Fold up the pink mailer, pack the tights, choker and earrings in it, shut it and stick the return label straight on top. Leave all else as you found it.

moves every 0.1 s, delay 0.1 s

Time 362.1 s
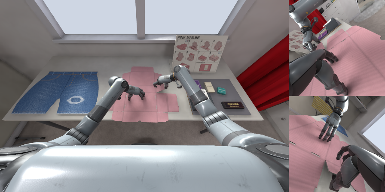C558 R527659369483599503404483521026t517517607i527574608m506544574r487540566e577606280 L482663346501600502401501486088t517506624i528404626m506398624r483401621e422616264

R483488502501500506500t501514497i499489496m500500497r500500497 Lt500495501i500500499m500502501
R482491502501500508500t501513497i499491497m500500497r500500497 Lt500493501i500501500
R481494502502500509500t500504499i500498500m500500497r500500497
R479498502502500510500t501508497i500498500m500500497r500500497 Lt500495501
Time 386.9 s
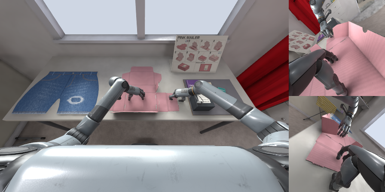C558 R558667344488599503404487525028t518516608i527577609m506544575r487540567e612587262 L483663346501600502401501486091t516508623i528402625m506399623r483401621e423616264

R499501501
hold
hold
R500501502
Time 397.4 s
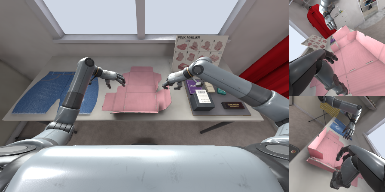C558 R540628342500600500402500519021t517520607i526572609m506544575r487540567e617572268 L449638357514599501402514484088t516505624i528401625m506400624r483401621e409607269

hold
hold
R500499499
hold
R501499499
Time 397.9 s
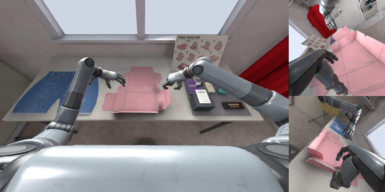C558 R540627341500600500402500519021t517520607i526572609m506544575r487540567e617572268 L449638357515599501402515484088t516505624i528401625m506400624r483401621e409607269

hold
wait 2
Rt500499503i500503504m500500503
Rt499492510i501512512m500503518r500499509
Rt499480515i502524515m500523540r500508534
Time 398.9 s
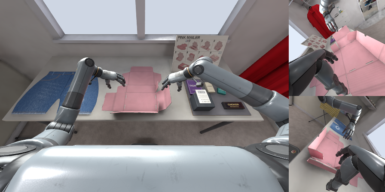C558 R540627341500600500402500519084t517492623i529602625m506584624r485570619e617572268 L449638357515599501402515484088t516505624i528401625m506400624r483401621e409607269

Rm500510499r499516498
hold
Lt501501500i500499500m500504500
Lt500503500i500497500m500521496r501514500
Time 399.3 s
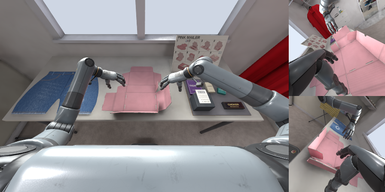C558 R540627341500600500402500519096t517487622i529606623m506607625r482606621e617572268 L449638357515599501402515484088t516505624i528401625m506400624r483401621e409607269

Lt500505499i500496500m500546478r503540489
Lt500506498i500495499m500547460r504553465
Lm500530458r503541452
Lr501518463
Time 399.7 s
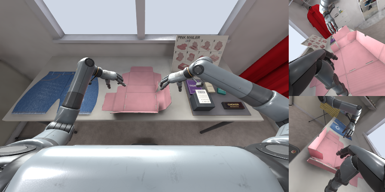C558 R540627341500600500402500519096t517487622i529606623m506607625r482607621e617572268 L449638357515599501402515484073t516510623i529396624m506446602r486442608e409607269

hold
Lm500501496r500501493
Lr500500495
Lm500500499r500499496
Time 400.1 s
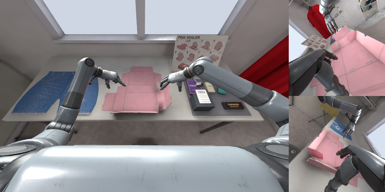C558 R540627341500600500402500519096t517487622i529606623m506607625r482607621e617572268 L449638357515599501402515484070t517513622i529396624m506456576r487460570e409607269

R490501500t500502501i500499501m500499500r500498500 L500501501t500499501i500501500
R474503501t500508502i500496501m500497500 L499503502
R459505503t500503501m500496500r500496500 L499506504t500496502i500502501
R449506505t500506502i500495502 L498507506
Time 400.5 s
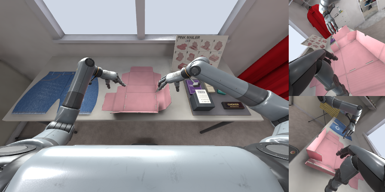C558 R535628342500600500402500519096t517490623i529604624m506606625r482605621e615574271 L449638358514599501402514484068t517512622i528400625m506456575r487460567e409607270

R443507505t500501500i500497500r500499500 L498507506i500501499
R443508504i500498500m500501500r500497500e469516529 L498507506500500501500t500497501i500503501
R451513503t500505501i500496500m500498500r500497500 L499507506t500487503i499512502m500500498r500500498
R466521502500499501500t499500500i500500499r500499500 L499507505t500495500i500503499m500501500r500501500
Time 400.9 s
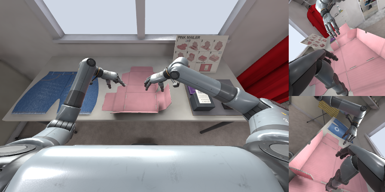C558 R511631343500600499402501519091t517494624i528599625m506603625r482602621e603582283 L448642360514599501402514484063t517508623i528401625m506456575r487460567e410607271

R480528501t500502500i500499500m500500499r500499500 L499507505t500493502i500505501m500500499r500500499
R493530501t500508501i500496501m500499500 L499506506t500505498i501494498m500500501r500500501
R499531500t500498499i500501500m500497500 L499506506t500500499i500501499
R501531500t500496499m500497500 L499507506t500500499i500499499
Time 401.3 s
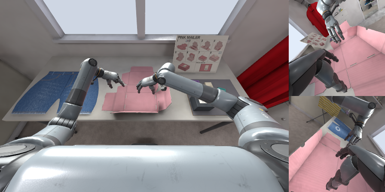C558 R501642344500600499402500518085t517498624i528597625m506602624r483600621e595588286 L447645363514599501402514484053t517501625i528406626m506456574r487460566e411606274

R501530499 L498507506501499501500t500497499i500503499
R500530499 L498507505t500497499i500504499
R500528500 L498507505t500496499
R500524500 L498507506t500494495i500506494
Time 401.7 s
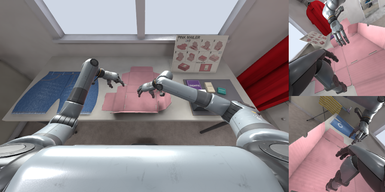C558 R501655344500600499402500518088t517495623i528599625m506599624r483600621e592593284 L447648365513599501402513483050t517499623i528409625m506456575r487460566e412605276

R501516500 L498507506t500494493i500505493
L499508506t500496493i500504493
R500501500 L499509505500500501500t500496493i500504493
L498509505t500496493i500504493
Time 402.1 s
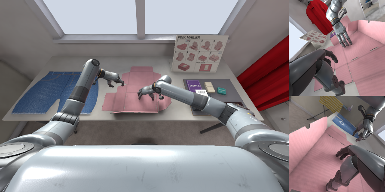C558 R501663344500600499402500518088t517494623i528599625m506599624r483600621e590595283 L446651368513599501402513483039t517492617i527416618m506456575r487460566e414604278

L498512506t500495493i500505493
L499518505t500496498i500502499
L500520503t500492499i499508498m500500498r500500498
L500519501t500499498i500501499m500500501r500500501
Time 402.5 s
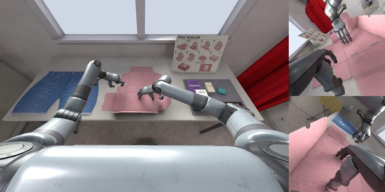C558 R501663344500600500402500518088t517494623i528599625m506599624r483600621e590595284 L445657370512599501402512483031t517486609i527422610m506456575r487460566e416603282

L500513500t500497499i500503498m500500499r500500499
L500506500t500502499i500497500m500500501r500500501
hold
hold
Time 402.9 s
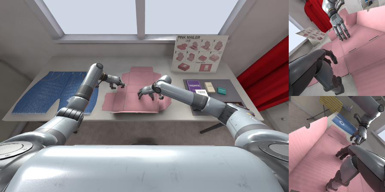C558 R501663344500600500402500518088t517494623i528599625m506599624r483600621e590595284 L445663371512599501402512483026t517483608i527425609m506456574r487460566e417603283

L500499500
hold
R500501499
R500506499
R500511500
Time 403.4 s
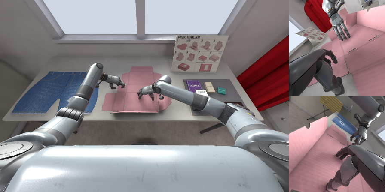C558 R501663344499600500402500518088t517494623i528599625m506599624r483600621e590595283 L445663371512599502402512483028t517484608i527423609m506456575r487460567e417603283

R501514500
R502516500m500502501
hold
R504516499t500503501m500504502
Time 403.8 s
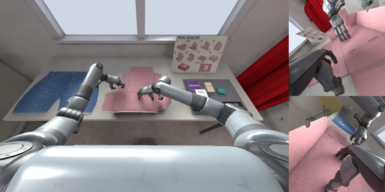C558 R500664345498600501402498517089t517492623i528599625m506596623r483600621e589596285 L445663372512599502402512483028t517484608i527423609m506456575r487460567e417603284

Rt500504501m500505502
hold
Rt500505501m500506502
Rm500507502
hold
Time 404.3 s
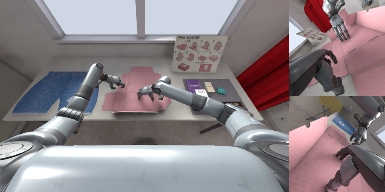C558 R500664345498600501402498517089t517492623i528599625m506597624r483600621e589596285 L445663372512599502402512483028t517484608i527423609m506456575r487460567e417603284

R503517500498501498500t500505501m500508502 L500504502
R503516500 L500507502
Rt500505502m500508502 L500508503
Rm500508501 L499508503
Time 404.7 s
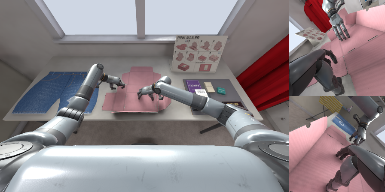C558 R500663345498600501402498518088t517493623i528599625m506597625r483600621e589596285 L445664372512599502402512483028t517484608i527423609m506456575r487460567e417603284

Rt500505501m500509501 L499508502
L500507502
Rm500510501 L500507503
R502516500 L499508503
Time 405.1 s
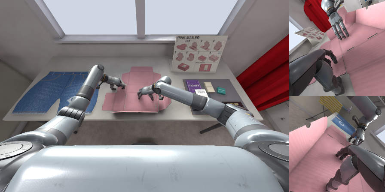C558 R500663345498600501402498518088t517494624i528599625m506598625r483600621e589596284 L445666372512599502402512484028t517484608i527423609m506456575r487460567e418603285

Rm500510501 L500502502
L499502502
Rm500510500
Rt501505501m500511500
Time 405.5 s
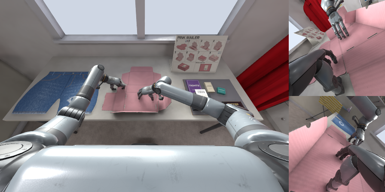C558 R500663345498600501402498518088t516494624i528599625m506598625r483600621e589596284 L445666372512599502402512483028t518484608i527423609m506456575r487460567e418603285

Lt500501500
Rm500511500
hold
L502503502
L504503502t499501500
L505504502
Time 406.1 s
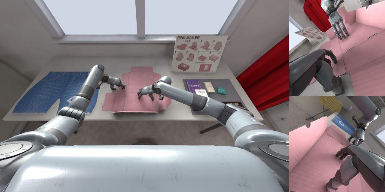C558 R500663345498600501402498518088t517494624i528599625m506599625r483600621e589596284 L446666372512599502402512483029t517485608i527423609m506456575r487460567e418603285

L506504502
L506504502
L506504503
Rt500504500 L506504503t501500500
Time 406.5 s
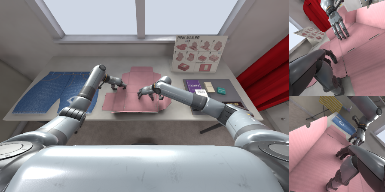C558 R500663345498600501402498518088t517494624i528599625m506599625r483600621e589596285 L448666372511599502402512483030t516486608i527423609m506456575r487460567e419603285

L499503502t501499500
hold
Rt500505501 Lt501498500
Rm500510500
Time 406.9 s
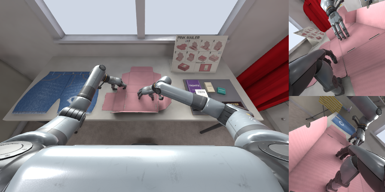C558 R500663345498600501402498518089t517494623i528599625m506600625r483600621e589596284 L447666371512599502402512483029t517485608i527423609m506456575r487460567e419603285

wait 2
L504504504
Rt500505502 L506504505t501499499
L506504505
L506503504t499498499
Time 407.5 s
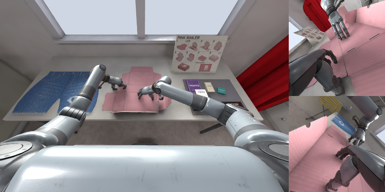C558 R500663346498600501402498518089t517494623i528599625m506600624r483600621e589596285 L448666372511599502402511483030t518486608i527423609m506456575r487460567e419603285

Rt500505501 L506498503
L506493503
L506488503t499496499
Rm500509500 L508485503t500496498
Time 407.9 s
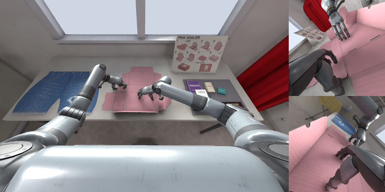C558 R500663345498600501402498518089t517494624i528599625m506600624r483600621e590596284 L448665372511599502402512483031t517487609i527423609m506456575r487460567e419603285

Rt499505500 L511484503
L513485504
L515486503t500495498
L517489503t500495498
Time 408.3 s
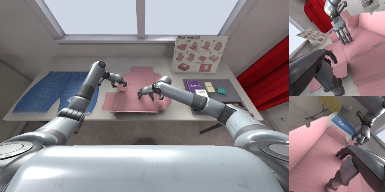C558 R501663346499600502402498519089t517494623i528599625m506600624r483600621e590596284 L450657372511599502402511483031t517487609i527423609m506456575r487460567e418604284

L513496503t500495498
L507503503
Rm500507501 L496508503
L486510503
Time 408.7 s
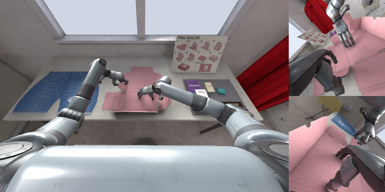C558 R501663346499600502402498519089t517494623i528599625m506601624r483600621e590596285 L453653373511599502402511483028t518484607i527423609m506456575r487460567e418604284

Rt499505501 L480512503
L479514503t500502501
R501516499m500506500 L484519502t500503501
Rm500505500 L490522502t500503501
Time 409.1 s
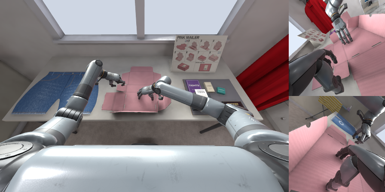C558 R500663345498600501402498518089t517495623i528599625m506601625r483600621e589596284 L446657372512599502402512483025t517482606i527423609m506456575r487460567e416603284

R501516499t499505501 L497522502
Rm500505501 L502519502
L507512502
Rm500505501 L511505502
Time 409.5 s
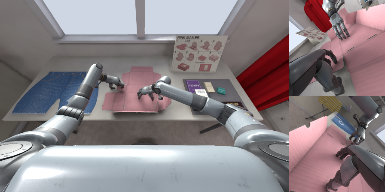C558 R500663345499600501402498519089t517494623i528599625m506600624r483600621e589596284 L444665372512599502402512483028t517484608i527423609m506456575r487460567e418602285

L513501502
Rt499506502m500505501 L513499502500499499500
R502516499 L514493503500500497500
L515488502500500497500t500498500i500503500
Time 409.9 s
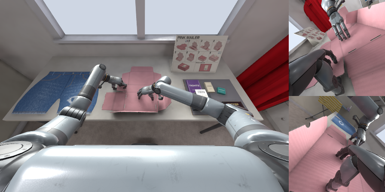C558 R500663345498600501402498519089t517494623i528599625m506600624r483600621e589596284 L449665372513599502402513483028t517484608i527423609m506456575r487460567e419603285

L515483502500500497500t500496500i500504499m500500499
Rm500505502 L515482502500500497500t500491499i499508498m500500497r500500497
L516484502501500496500t501486497i499512495
L516487502501500494500t501486497i499511496m500500497r500500497
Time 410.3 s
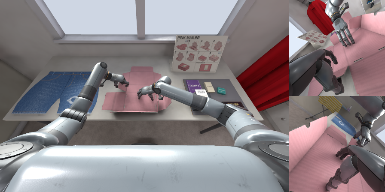C558 R500663346498600501402498519088t517494624i528599625m506600624r483600621e589596284 L456658372517599503403517483023t517481608i526427608m506456574r487460566e420605283

R502516498t498506500 L516490502501500492500t501489497i499509497m500500497r500500497
Rm500505501 L518493502501500491500t501494499i500503500m500500497r500500497
L520497502501500490500t501487495i499507498m500500497r500500497
L522502502501500489500t502487495i500504500m500500497r500500497
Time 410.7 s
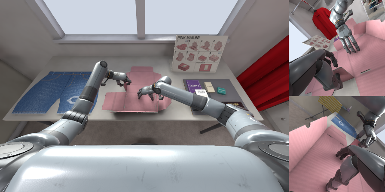C558 R500663345498600502402498519089t517494623i528599625m506600625r483600621e590596284 L464652372527596505405528484010t517474607i525439604m506455571r487460562e422607282

L523509502501500489500t501494498i500504501m500500497
L523513502501500490500t499508504i501493505m500500505r500500506
L520514501501500493500t499511505i501491505m500501507r500501506
Rm500504500 L516513502501499495500t498512505i500492503r500500506
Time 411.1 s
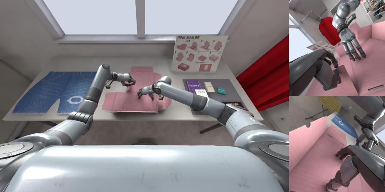C558 R500663345498600502402498519089t517494623i528599625m506600625r483600621e589596284 L474654372542590507411543485000t518465604i525441606m506456568r487460560e427608282

Rm500503500 L508509502t499508503i500498500
L502505502500500499500i500501499m500500501
hold
Lt500501500i500501500
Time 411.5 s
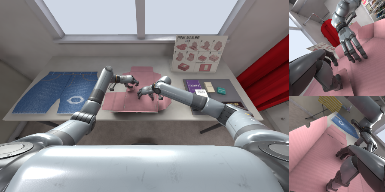C558 R500663345499600501402498519089t517494623i528599625m506600624r483600621e589596284 L479657371546588508413547485014t517476609i526434609m506456575r487460566e429609282

Lt500499499
Rt499506502m500502502 Lt500498499
Lt500497499
Lt500497499
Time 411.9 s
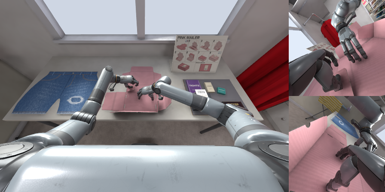C558 R500663345499600501402498519089t517494623i528599625m506600624r483600621e589596284 L479657372546588508413547485014t517476609i526435609m506456575r487460566e429609282

Lt500497499
Lt501497499
L499503503
L499504504
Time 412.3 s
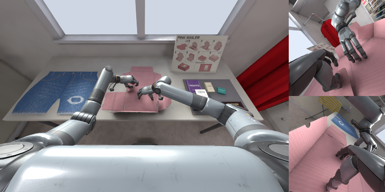C558 R500663345498600501402498519089t517494624i528599625m506600624r483600621e589596284 L479657372546588508413547485010t517473607i526435609m506456575r487460566e429609282

Lt500499500
Rm500502501
Rt499506500 L500502503
hold
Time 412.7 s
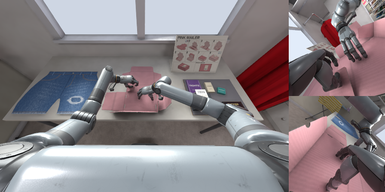C558 R500663345498600501402498519089t517494624i528599625m506600624r483600621e589596284 L479658372546588508413547485008t518471607i526435609m506456575r487460566e430608282

Rt500505500 L499501502t500502500i500499500
L494494501499500501500
L488486501499500503500t499505501i500497500
L483479501499500505500
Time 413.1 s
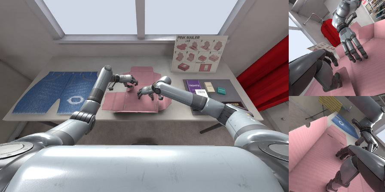C558 R500663345498600501402498518089t517494623i528599625m506600624r483600621e589596284 L477655372545589508412546485010t518472607i526434609m506456575r487460566e429608282

Rt499506502 L481475501498500506500t500504501i500498500
Rm500501502 L484473502498501505500t500503500i500497500
Rt500507502 L487474502499500505500
L483477494498496505500t500504500i500495500
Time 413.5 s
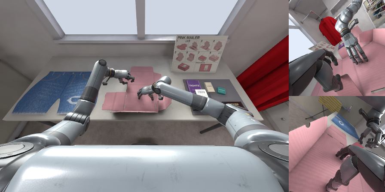C558 R500663345498600501402498519089t517494624i528599625m506599624r483600621e589596284 L470643372538592506409538484017t517477608i526431609m506456575r487460566e423608281

L477481483498491505500t500502500i500498500
L470488469498485504500t500504500i500496500
L466494459497481504500
L463497454497479504500t500504500i500496500
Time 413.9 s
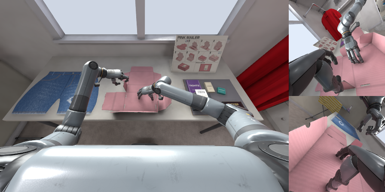C558 R500663345498600501402498518089t517494624i528599625m506599625r483600621e589596284 L458636361529595510411531467023t517481608i526427609m506456575r487460566e415612268

L464497455498480504500i500498500
L468497461498482503500t500503500i500497500e498505443
L475498470498485502500
Rt499506501 L486500484498492501500i500499500
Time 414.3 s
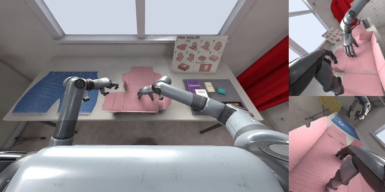C558 R500663346498600502402498518089t517494624i528599625m506599625r483600621e589596284 L443633342520597515423526442028t517484608i527423609m506456575r487460566e411616240

L495502497499498501500
Rm500501501
L500502503499500500500
hold
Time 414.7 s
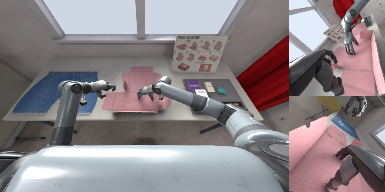C558 R500663345498600501402498519089t517494624i528599625m506599625r483600621e589596284 L441633339519597516425524438029t517485608i527423609m506456575r487460566e411616233

hold
L500502503
Lt501501503i500497505m500500504r500500501
Lt500508511i501488513m500497520r500502513
Lt500518515i502478514m500476541r500489539
Lt500525510i502477508m500445543r497454552
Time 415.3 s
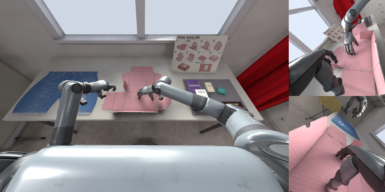C558 R500663345498600501402498519089t517494624i528599625m506600624r483600621e589596284 L441633339519597515425524438034t517487612i527417616m506457582r487461570e411616234

Lm500448527r495436538
Lm500463507r495447514
Rt500505500 Lt500503499i500498500m500482500r498477500
Lr499490498
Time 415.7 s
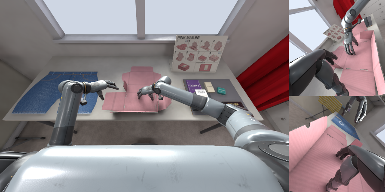C558 R500663345498600501402498519089t517494624i528599625m506600624r483600621e589596284 L441633339519597515425524438096t517511622i529395624m506402625r483403623e411616234

Lt500499500i500501500m500498499r500497499
L501503499499497499500t500499500
L503504494499494498500t500497501i500502501m500504500r500502500
Rt500507502 L505504490499492497500t500498501
